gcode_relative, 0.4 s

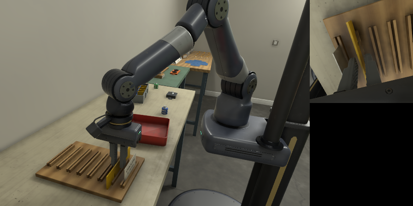R 408 422 54, 0 1 -100, 100 -5 0, 15. Base. Camera 231 855 421, 18 -91 -37, -97 -23 8

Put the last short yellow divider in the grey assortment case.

G91 G1 X-0.4 Y-0.1 Z-7.6 A-0.1 B-0.4 C0.0 S0.1
